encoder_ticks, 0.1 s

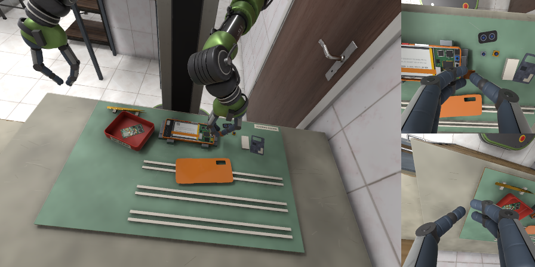R joints 8 -24 118 -32 -66 -105, 383 -301 981, 25 8 -97, -32 95 0, 8, tips 0 -13 145, 12 12 147, -12 12 147. L joints -20 1 85 -39 -97 -74, 442 164 906, 0 0 -100, 5 100 0, 3, tips 0 11 146, 12 -9 147, -12 -10 147. Torso joints 827. Base. Camera 797 59 1388, -57 7 -82, -6 99 13
2139,1777,3388,1681,1301,855,8,0,-13,145,12,12,147,-12,12,147,1822,2054,3012,1609,943,1208,3,0,11,146,12,-9,147,-12,-10,147,827,0,0,2048

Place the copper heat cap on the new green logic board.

2139,1777,3388,1681,1301,855,8,0,-13,145,12,12,147,-12,12,146,1761,2072,2991,1625,902,1266,0,0,1,141,12,0,144,-12,-2,144,827,0,0,2048
